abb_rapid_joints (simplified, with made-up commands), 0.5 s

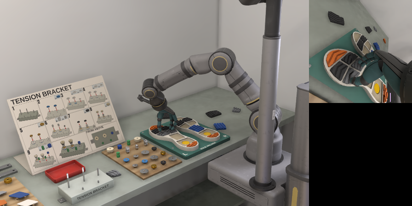R joints -25 32 6 89 -27 79 135, 458 149 54, 1 14 -99, -7 -99 -14, 47, tips 12 9 105, 17 70 106, 3 69 106. Torso joints 510. Base. Camera -843 1229 844, 73 -57 -37, -63 -78 -4
MoveAbsJ [-25.4,32.4,6.3,88.5,-27.2,78.6,135.2], v10, fine, tool0;
g_MoveTo 47.4;
Set_thumb [12.2,9.5,104.5];
Set_index [17.5,69.7,105.8];
Set_middle [3.3,69.3,105.5];
Set_torso [510.2];
Set_base [0.0,0.0,0.0];

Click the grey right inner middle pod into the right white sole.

MoveAbsJ [-30.1,30.2,9.3,89.0,-31.4,78.9,129.5], v80, fine, tool0;
g_MoveTo 58.2;
Set_thumb [13.2,3.5,104.5];
Set_index [17.6,74.4,105.8];
Set_middle [3.2,75.2,105.5];
